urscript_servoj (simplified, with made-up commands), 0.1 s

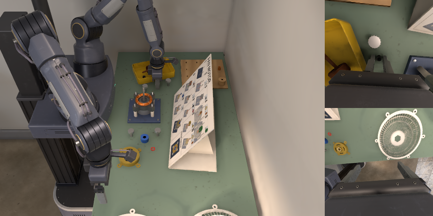R joints 21 1 -37 101 -11 62 -54, 231 -542 256, 0 0 -100, 0 -100 0, 110. L joints -28 54 -28 120 11 13 -1, 373 147 16, 0 0 -100, -1 -100 0, 23. Torso joints 580. Base. Camera 402 -1026 1086, 0 69 -73, 100 0 0
right: servoj([0.3621, 0.0201, -0.6430, 1.7583, -0.1975, 1.0778, -0.9349])
right: rq_move(0)
left: servoj([-0.4924, 0.9375, -0.4840, 2.0984, 0.1847, 0.2330, -0.0090])
left: rq_move(203)
set_torso([0.580])
set_base([0.000, 0.000, 0.0000])

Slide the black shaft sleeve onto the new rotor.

left: servoj([-0.4951, 0.9365, -0.4859, 2.0992, 0.1846, 0.2353, -0.0079])
left: rq_move(255)
